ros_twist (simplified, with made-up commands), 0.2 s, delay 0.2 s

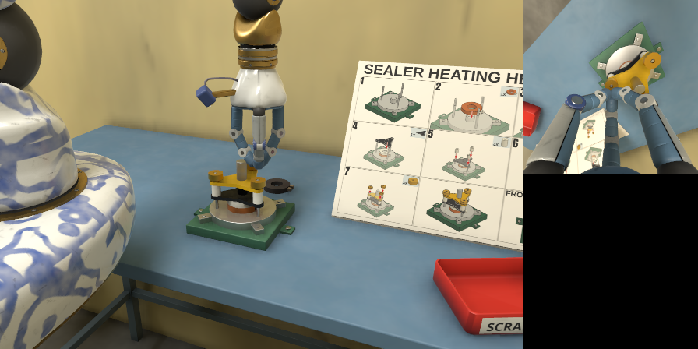R 354 -189 139, 0 0 -100, 91 42 -1, 0, tips 0 -7 147, 8 4 147, -5 5 147. Base. Camera -280 -458 404, 85 35 -39, 38 -92 0

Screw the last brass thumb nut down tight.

twist: {linear: {x: 0.000, y: 0.001, z: -0.020}, angular: {x: 0.00, y: -0.01, z: 2.14}}
gripper: {position: 0.030}
thumb: {thumb_x: 0.000, thumb_y: 0.000, thumb_z: 0.000}
index: {index_x: 0.000, index_y: 0.000, index_z: 0.000}
middle: {middle_x: 0.000, middle_y: 0.000, middle_z: 0.000}
cmd_vel: {linear: {x: 0.000, y: 0.000}, angular: {z: 0.00}}
